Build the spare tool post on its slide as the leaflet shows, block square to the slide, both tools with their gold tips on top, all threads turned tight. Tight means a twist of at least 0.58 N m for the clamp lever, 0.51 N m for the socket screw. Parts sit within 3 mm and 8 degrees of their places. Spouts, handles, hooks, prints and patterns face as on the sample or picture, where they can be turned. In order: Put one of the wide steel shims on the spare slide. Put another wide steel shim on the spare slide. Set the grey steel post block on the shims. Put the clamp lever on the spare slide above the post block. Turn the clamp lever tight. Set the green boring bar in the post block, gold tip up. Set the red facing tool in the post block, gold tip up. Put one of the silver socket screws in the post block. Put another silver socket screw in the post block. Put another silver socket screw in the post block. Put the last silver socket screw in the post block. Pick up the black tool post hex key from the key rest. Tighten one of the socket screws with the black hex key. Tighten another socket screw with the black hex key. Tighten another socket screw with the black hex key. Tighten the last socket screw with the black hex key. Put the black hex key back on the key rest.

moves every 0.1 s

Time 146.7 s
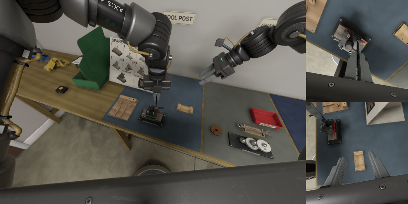C552 R560584350444582514524500597050e642543300 L507600333500600499600500492004e455501309 E496551

L496500501501560500500e505491492
L496500502501560500500e502495496
L497500503501561500500e499500501
L497500504501561500500
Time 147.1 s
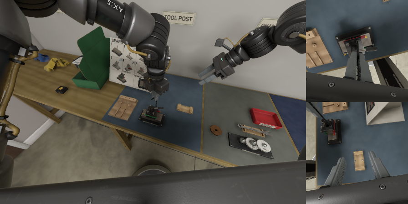C552 R560584350444582514524500597050e642543300 L506601334499600500558500418004e456499307 E496551

L498500504501560500500e500500500
L499500505501561500500e498503503
L500500505500560500500e500502501
L501500505500560500500e501501500
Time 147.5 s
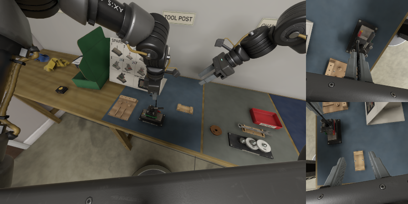C552 R560584350444582514524500597050e642543300 L505601336499600500475500403004e456499307 E496551

L502500504501561500500e502501500
L503500504501561500500e500502502
L503500503501560499500e502499499
L503500503500557499500
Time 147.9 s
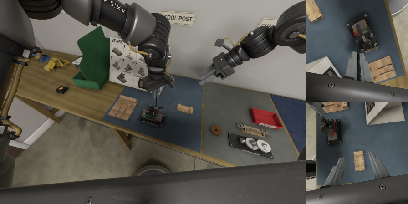C552 R560584350444582514524500597050e642543300 L506601337500600501410500457004e457499307 E496551

L502500502501537500500
L501500501501514500500
hold
hold
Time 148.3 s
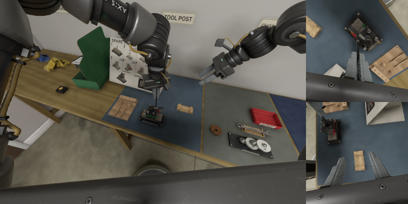C552 R560584350444582514524500597050e642543300 L507601337500600501403500478004e459498306 E496551

L500496500
L500493500501496500500
L499494500501475500500
L497498498500452500500
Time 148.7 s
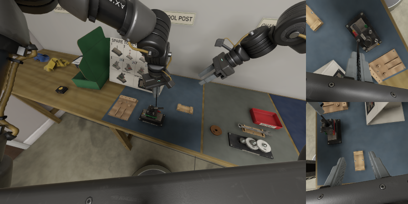C552 R560584351444582514524500597050e642543300 L506599337500600502410500456004e458497306 E496551

L496500497499441500500
L496501497499439500500
L497500497500438500500
L499500496500438500500
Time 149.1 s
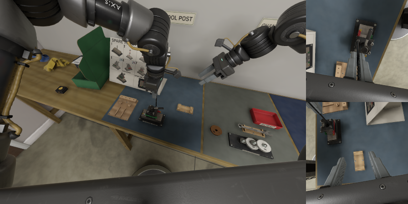C552 R560584350444582514524500597050e642543299 L505599336499600501478500403004e453502310 E496551

L500500495500438500500
L500500495500439500500e495510507
L501500496500439500500e496510506
L502500496500439500500e497512507
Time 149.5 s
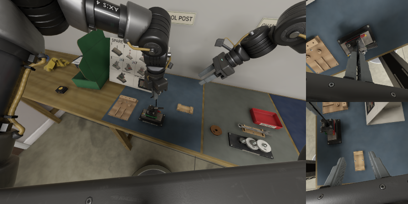C552 R560584350444582514524500597050e642542300 L506599334499600500561500421004e451507314 E496551

L503500497500438500500e498513508
L503500498499438500500
L504500499499438500500e501506503
L504500499500438501500e503503501
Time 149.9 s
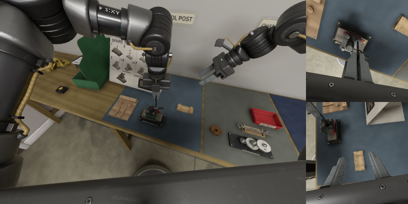C552 R560584350444582514524500597050e642543299 L507599333500600499600500499004e450512316 E496551

L504499500500439501500e503502500
L504500500500439500500e502502500
L503500502500438500500e502501500
L503500503500438500500e502500500
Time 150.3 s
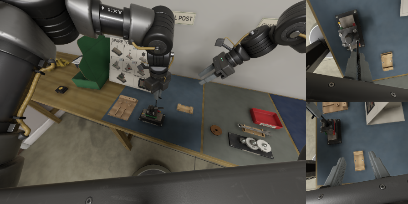C552 R560583350444582514524500597050e642543300 L509599334500600499564500577004e451512316 E496551

L502500503500438500500e502501501
L501500503500438500500e501502501
L500499504500438500500e500501500
L499500504499438500500e500501500
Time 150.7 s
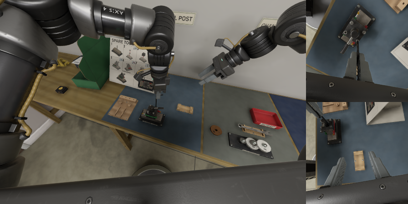C552 R560584350444582514524500597050e642543300 L509599336501600500481500598004e451513317 E496551

L499500504499438500500e500498499
L498501503500442500500e499500500
L498503502500463500500
L499505501
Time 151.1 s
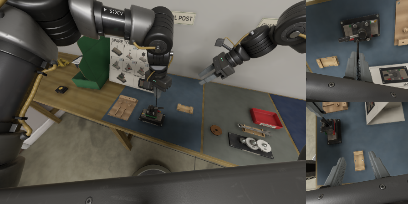C552 R560583350444582514524500597050e642543300 L508599337501600500425500566004e451513317 E496551

L500504500500504500500
L501503499501515500500
L502501498501533500500
L502500497500550500500
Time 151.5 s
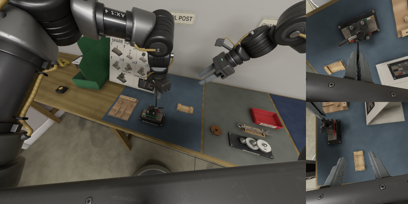C552 R560583351444582514524500597050e642543300 L509600336501600500450500587004e452513317 E496551

L501500496500558499500
L500500496500560499500
L499500496500560500500
L499500496501560500500e505485491
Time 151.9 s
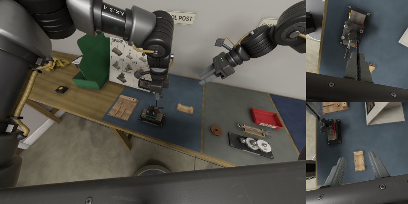C552 R560583350444582514524500597050e642543300 L509600334501600499534500594004e453509314 E496551

L498500496501560500500
L497500497501561500500
L497500498500560501500
L496500499500560501500e507486489
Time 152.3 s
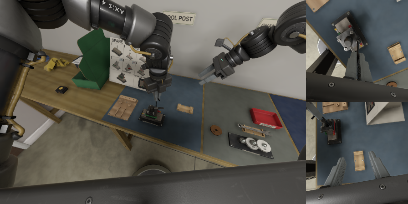C552 R560584350444582514524500597050e642543300 L508601333500600499594501535004e455503311 E496551

L496500500501560500500e507486489
L495500500501561500500e506487489
L496500502501561500500e504494495
L496500503501560501500e500499500
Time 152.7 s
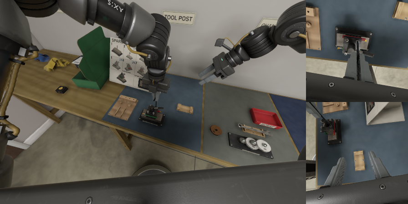C552 R560584351444582514524500597050e642543300 L506601334499600499587500451004e457499307 E496551

L497500504500560501500
L497500504501560500500e499500500
L498500504501560500500e497502502
L499500505501561500500e498501501
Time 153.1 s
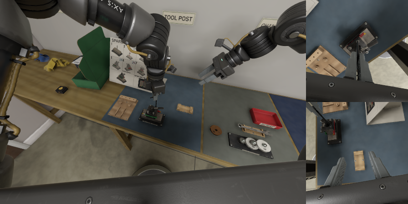C552 R560584350444582514524500597050e642543300 L505601335498600500518501402004e456499308 E496551

L500500505500561500500e500501501
L501500505500561500500
L502500504501560500500e501501500
L503500504501561500500e500502501
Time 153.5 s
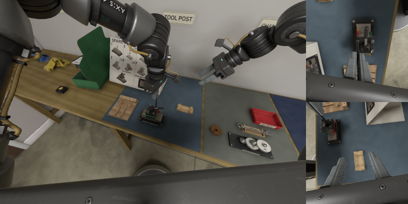C552 R560584350444582514524500597050e642543300 L506601336499600501436500423004e457499307 E496551

L503500503500560499500e503498498
L503500503500556499500
L502500501501536500500
L501500500501515500500
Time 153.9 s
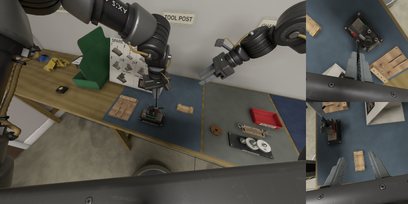C552 R560584350444582514524500597050e642543300 L507601337500600501403500477004e459498306 E496551

hold
L500500501
hold
L500496501
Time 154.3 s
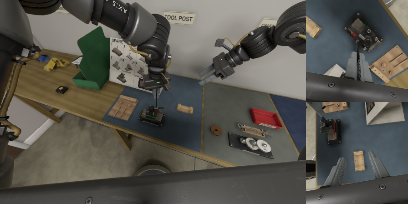C552 R560584350444582514524500597050e642543300 L507601337500600501403500478004e459498306 E496551

L500493500501495500500
L499494500501475500500
L497498498500453500500
L496500497500441500500
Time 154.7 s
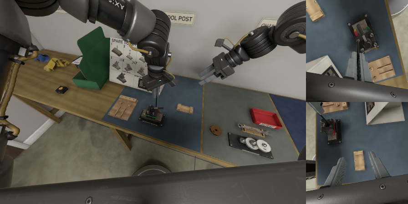C552 R560584350444582514524500597050e642543300 L506599337499600501422500437004e457498307 E496551

L496500497500439500500
L497500496500439500500
L498500496500439500500
L500500496500439500500e493510508
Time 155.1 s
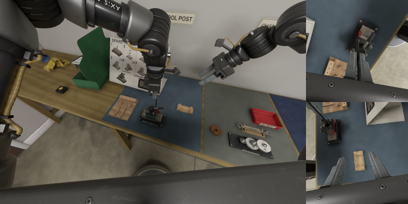C552 R560584350444582514524500597050e642543300 L505599335499600501499501400004e453503311 E496551

L500500496500439500500e495510507
L501500496500438500500e495511507
L502500496500438500500e495513508
L503500497500439500500e497513508
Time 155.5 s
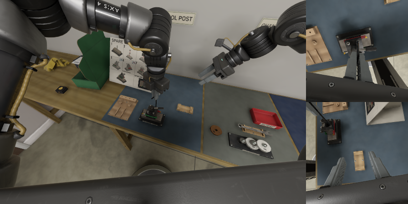C552 R560584350444582514524500597050e642543300 L506599334499600500577501437004e451508314 E496551

L504500498500439500500
L504500498499438500500e499512506
L504500499500438500500e501504502
L504500500500438500500e502503501
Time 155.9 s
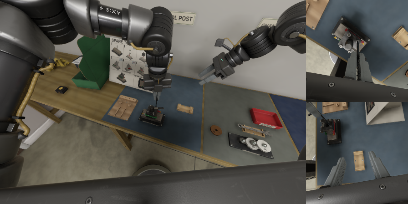C552 R560584350444582514524500597050e642543299 L508599333500600499598500520004e450512316 E496551

L504500501500439500500e503501500
L503500501500438500500e502503501
L503500503500438500500e503499499
L502500503499438500500
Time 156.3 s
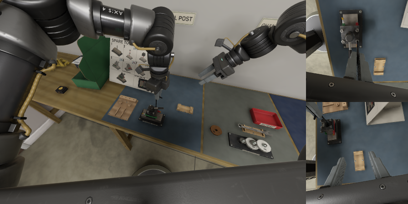C552 R560584350444582514524500597050e642543300 L509599334501600500546500589004e451512317 E496551

L501500504499439500500e501500500
L500500504500438500500e500499500
L499499504500438500500e501496498
L499500503500437500500
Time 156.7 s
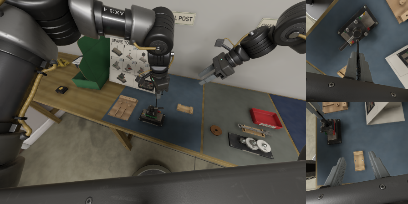C552 R560584350444582514524500597050e642543300 L509599336501600500460500592004e452512317 E496551

L498500503500442500500
L498503502500463500500
L499505501500487500500
L500505500500504500500
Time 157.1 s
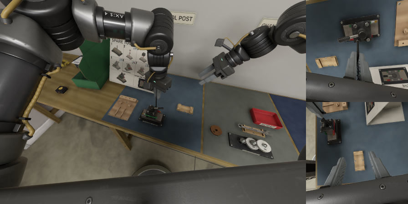C552 R560584350444582514524500597050e642543299 L509600337501600500425500566004e451516318 E496551

L501503499500515500500
L501501498501532500500
L502500497501548500500
L501500497500556500500
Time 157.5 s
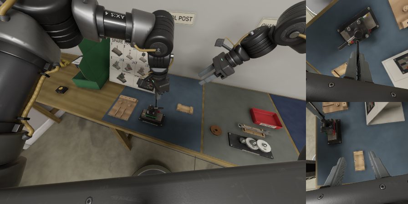C552 R560584350444582514524500597050e642543300 L509601336501600500468500595004e451515318 E496551

L501500496500558500500
L500500496500558500500e503487493
L499501496500558500500e503485492
L498500497500558500500e503486492
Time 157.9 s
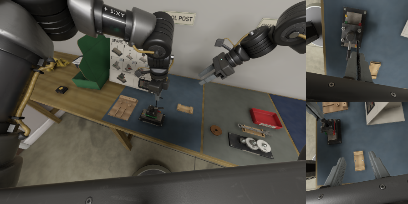C552 R560584351444582514524500597050e642543300 L509601334501600499549500587004e453510315 E496551

L497500497500558500500
L497500498500558500500
L496500498501558500500e504486490
L496500499501558500500e506485489
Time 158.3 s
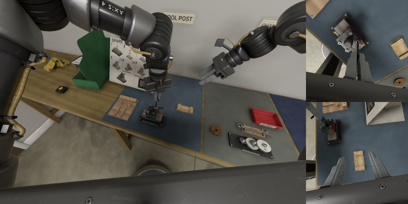C552 R560584350444582514524500597050e642542300 L508601333500600499598500522004e454504312 E496551

L496500500501558500500e506486490
L496500501500558500500e507488491
L496500502500558500500
L496500503501557500500e503495495
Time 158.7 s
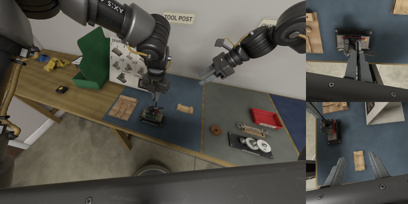C552 R560584350444582514524500597050e642543300 L506601334499600499582500443004e456499308 E496551

L497500503501558500500e501498498
L498500504501558500500e500500500
L499500504501554500500e501500500
L499500503501536500500e500501501
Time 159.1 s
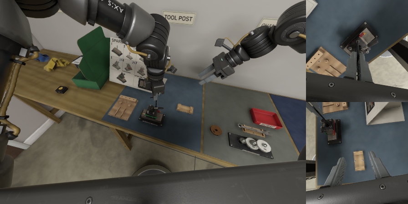C552 R560584350444582514524500597050e642543300 L505601335499600500519500402004e457499307 E496551

hold
hold
hold
L500500501500507500500
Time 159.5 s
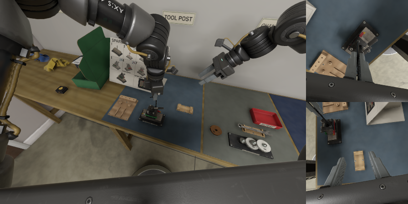C552 R560584350444582514524500597050e642543300 L505601335498600501515501401004e456499308 E496551

L500500501500510500500
L500500501500509499500
hold
hold
